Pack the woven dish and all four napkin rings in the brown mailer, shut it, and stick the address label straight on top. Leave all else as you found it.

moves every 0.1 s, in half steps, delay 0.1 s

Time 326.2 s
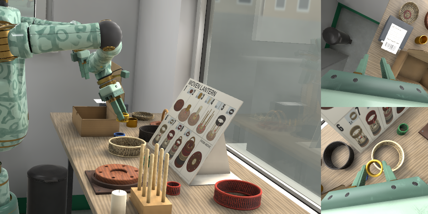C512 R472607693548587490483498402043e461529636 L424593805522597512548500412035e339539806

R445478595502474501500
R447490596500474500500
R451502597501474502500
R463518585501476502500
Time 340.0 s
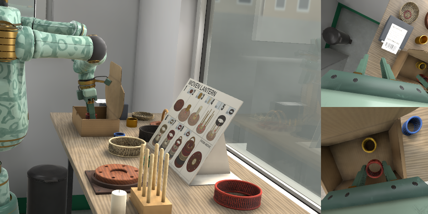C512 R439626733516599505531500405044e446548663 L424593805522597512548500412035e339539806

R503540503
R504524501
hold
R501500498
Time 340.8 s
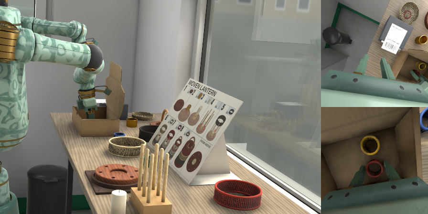C512 R440633733516598505532500405055e445552664 L424593805522597512548500412035e339539806

hold
hold
hold
R498468499502496499500
R497434497503492497500
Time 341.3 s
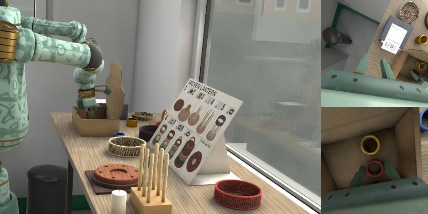C512 R439630734517598506533500405055e446550664 L424593805522597512548500412035e339539806

R503410488504484493500
R512404480505478489500
R535424462507472489500
R555456442507472489500
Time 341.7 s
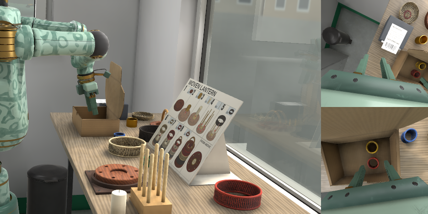C512 R443613729522597513547501412055e452538656 L423593805522597512548500412035e339539806

R571482428507472489500
R574498425505472489500
R572512426506472487500
R567520429506474487500
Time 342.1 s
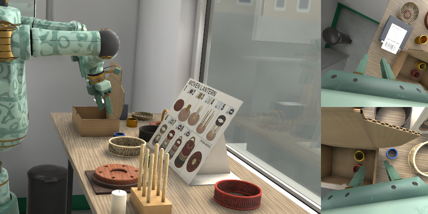C512 R458611714526593524564501423055e462538634 L424593805522597512548500412035e339539806

R557530443505476491500
R546534459504480493500
R531534477503488495500
R515526490
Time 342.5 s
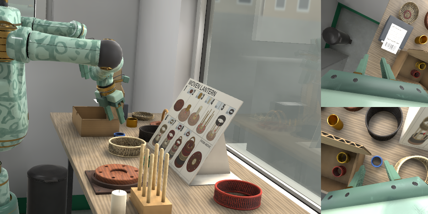C512 R469618706528591531575500433055e464545620 L424593805522597512548500412035e339539806

R505514497
R500506500
hold
hold
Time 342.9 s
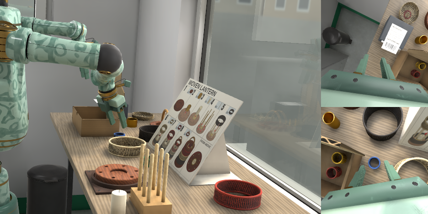C512 R469620705528591532575500434055e464547620 L424593805522597512548500412035e339539806

R500520506500500500517
R503540511
R505546512
R506540508
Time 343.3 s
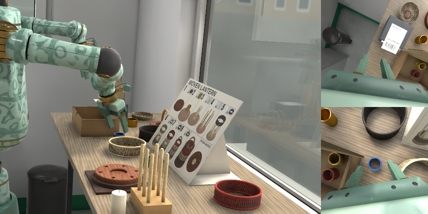C512 R470627707528591531575500433072e463551622 L424593805522597512548500412035e339539806

R505538505
R503534505
R503520503
R500508500
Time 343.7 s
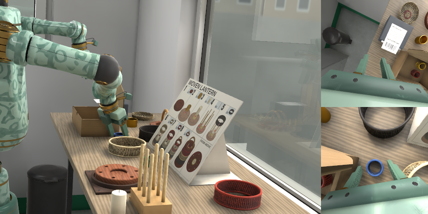C512 R471634708528591531575500433072e462556624 L424593805522597512548500412035e339539806

hold
hold
R500498500500500500466
hold
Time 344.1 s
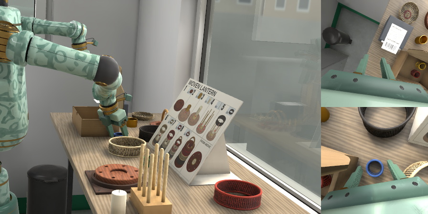C512 R471634708528591532575500433060e462556624 L424593805522597512548500412035e339539806

hold
hold
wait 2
R493466496500500500490e505472495
R484432490e509448488
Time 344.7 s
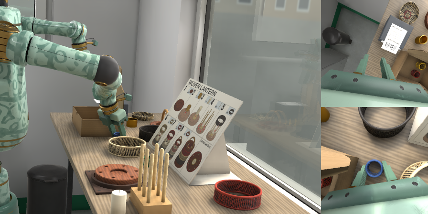C512 R470631708528591532575500433044e463554623 L424593805522597512548500412035e339539806

R475410487
R464404488
R448406494
R431422502
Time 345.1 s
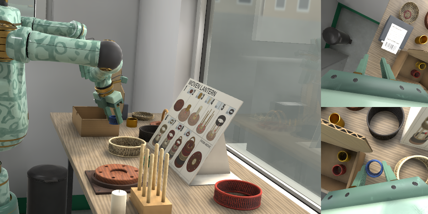C512 R463612706528591532575500434043e464541621 L424593805522597512548500412035e339539806

R413450514500500500500
R403480528
R408504548
R426520567
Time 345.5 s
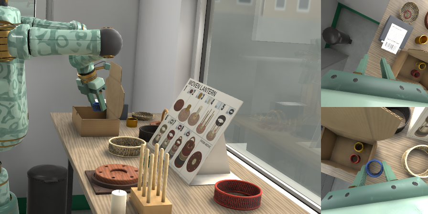C512 R444606711528591532575500433043e462535633 L423593805522597512548500412035e339539806

R455532583
R482536597
R504532600
R518524602
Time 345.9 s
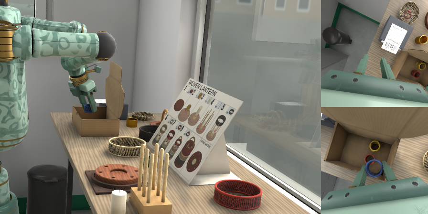C512 R439614731528591531575500433043e455542651 L424593805522597512548500412035e339539806

R531518600
R539518595
R536534574
R530550550
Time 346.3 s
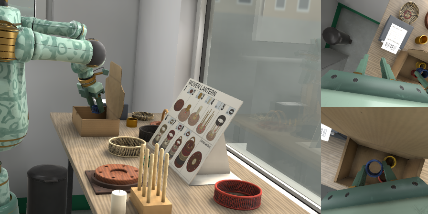C512 R445619750527591531575500433043e445551664 L424593805522597512548500412035e339539806

R521552529
R514544516501498498500
R510538509
R509536505
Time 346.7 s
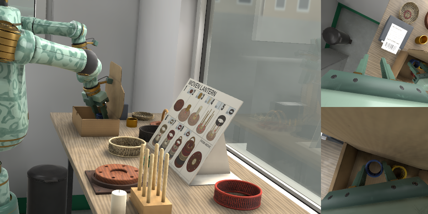C512 R448629755528591531575500434043e439558668 L424593805522597512548500412035e339539806

R506522502
hold
hold
hold
R500500500500500500511
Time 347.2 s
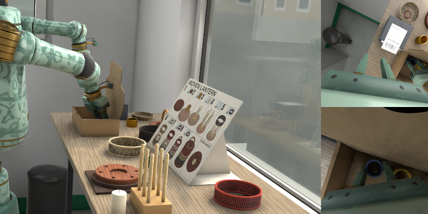C512 R449632755528591531575500434043e438560669 L424593805522597512548500412035e339539806

hold
hold
hold
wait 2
R497466489e522470489
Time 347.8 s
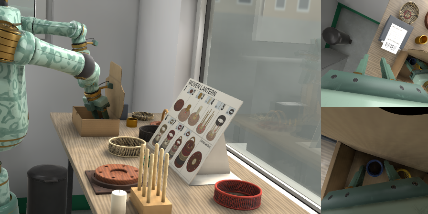C512 R449632755528591531575500434054e438560669 L424593805522597512548500412035e339539806

R495434474
R497422449497502503500
R505428429495502505500
R514444410495500505500
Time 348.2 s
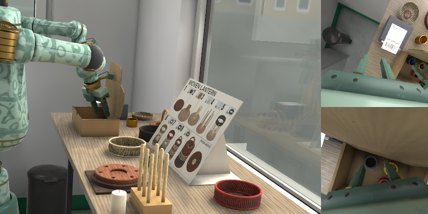C512 R449618746527591530575500434054e449549660 L424593805522597512548500412035e339539806

R521464398494500507500
R527482391494500507500
R529490392495500505500
R534494391495500505500e534478404
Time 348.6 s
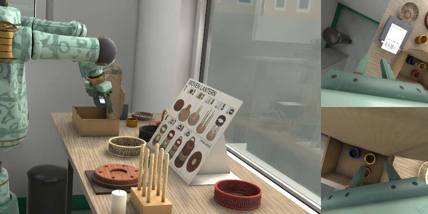C512 R454612724524593528575500434054e460543641 L424593805522597512548500412035e339539806

R535496393495502505500
R539498393495502505500
R541498393495500505500
R546500392495500505500
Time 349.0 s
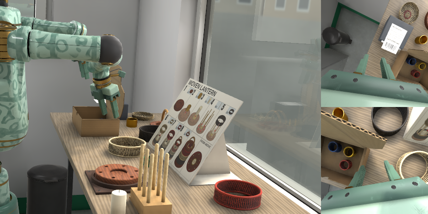C512 R463612702522594525575500434054e465540619 L424593805522597512548500412035e339539806

R545500394495500505500
R548502397
R550502398495500503500
R552504400
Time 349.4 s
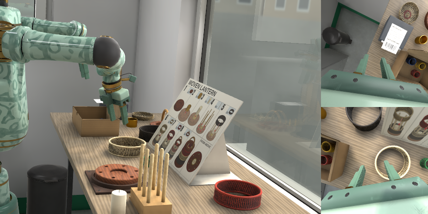C512 R474612681520595523575500434054e463540598 L424593805522597512548500412035e339539806

R551504402497500503500
R553504402497500503500
R557506404497502503500
R560508408498502501500
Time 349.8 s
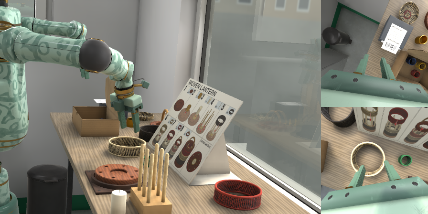C512 R486613661518596521575501434054e458541581 L424593805522597512548500412035e339539806

R563512411498500501500
R558518424498500501500
R548524438
R531526463
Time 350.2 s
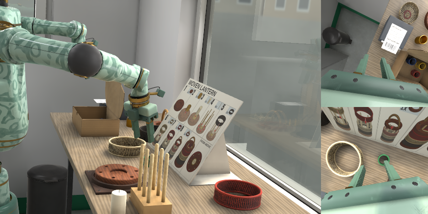C512 R499617645517597520575501434054e454544573 L424593805522597512548500412035e339539806

R517524484
R507514496
hold
R498500499498500499500
